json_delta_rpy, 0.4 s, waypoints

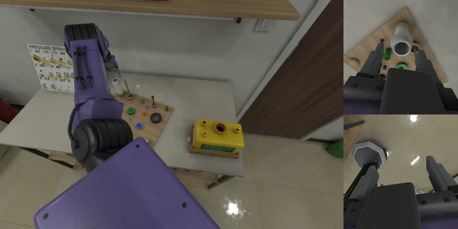R 416 -568 465, 0 0 -100, 0 -100 0, 94. L 279 788 171, -1 -1 -100, 93 -36 0, 62. Base. Head 48 56. Camera 98 54 748, 37 42 -83, 74 -67 0

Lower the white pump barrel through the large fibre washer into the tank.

{"right": {"position": {"x": -0.2, "y": -0.4, "z": -0.2}}, "left": {"position": {"x": 2.4, "y": -1.5, "z": -15.1}, "rotation": {"roll": 0.2, "pitch": -0.1, "yaw": 0.1}, "grip": 0.58}, "base": {"forward": -0.3, "left": 0.0, "turn_left": 0.0}}
